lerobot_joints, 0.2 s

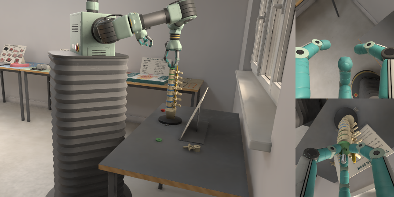R joints 110 26 -108 102 134 -95 132, 485 -107 352, 0 -3 -100, 85 -53 1, 18, tips 0 -17 146, 15 9 146, -15 7 146. L joints 99 60 -81 123 103 -112 -141, 532 324 435, 58 14 -80, 48 -85 20, 43, tips 0 29 138, 34 -20 147, 18 11 95. Torso joints 446. Base. Camera -354 -1344 523, 47 85 -25, 88 -47 5
{"right_j1.pos": 110.4, "right_j2.pos": 26.0, "right_j3.pos": -108.4, "right_j4.pos": 101.6, "right_j5.pos": 134.3, "right_j6.pos": -94.6, "right_j7.pos": 131.6, "right_grip.pos": 13, "right_thumb_x.pos": 0.0, "right_thumb_y.pos": -16.6, "right_thumb_z.pos": 145.8, "right_index_x.pos": 15.4, "right_index_y.pos": 9.1, "right_index_z.pos": 146.0, "right_middle_x.pos": -14.8, "right_middle_y.pos": 7.2, "right_middle_z.pos": 146.4, "left_j1.pos": 98.5, "left_j2.pos": 60.3, "left_j3.pos": -81.1, "left_j4.pos": 122.6, "left_j5.pos": 103.4, "left_j6.pos": -112.3, "left_j7.pos": -140.5, "left_grip.pos": 30, "left_thumb_x.pos": 0.0, "left_thumb_y.pos": 28.7, "left_thumb_z.pos": 138.4, "left_index_x.pos": 34.3, "left_index_y.pos": -19.9, "left_index_z.pos": 146.8, "left_middle_x.pos": 17.6, "left_middle_y.pos": 10.6, "left_middle_z.pos": 95.4, "t1.pos": 446.0, "forward.pos": 0.0, "left.pos": 0.0, "turn_left.pos": 0.0}

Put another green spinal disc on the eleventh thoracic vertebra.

{"right_j1.pos": 110.0, "right_j2.pos": 26.0, "right_j3.pos": -108.5, "right_j4.pos": 102.0, "right_j5.pos": 133.5, "right_j6.pos": -94.2, "right_j7.pos": 131.8, "right_grip.pos": 2, "right_thumb_x.pos": 0.0, "right_thumb_y.pos": -11.7, "right_thumb_z.pos": 144.1, "right_index_x.pos": 9.0, "right_index_y.pos": 5.4, "right_index_z.pos": 143.0, "right_middle_x.pos": -6.6, "right_middle_y.pos": 3.6, "right_middle_z.pos": 142.3, "left_j1.pos": 98.6, "left_j2.pos": 60.3, "left_j3.pos": -81.1, "left_j4.pos": 122.6, "left_j5.pos": 103.4, "left_j6.pos": -112.3, "left_j7.pos": -140.5, "left_grip.pos": 30, "left_thumb_x.pos": 0.0, "left_thumb_y.pos": 28.7, "left_thumb_z.pos": 138.4, "left_index_x.pos": 34.4, "left_index_y.pos": -20.2, "left_index_z.pos": 146.9, "left_middle_x.pos": 17.5, "left_middle_y.pos": 10.6, "left_middle_z.pos": 95.4, "t1.pos": 446.0, "forward.pos": 0.0, "left.pos": 0.0, "turn_left.pos": 0.0}
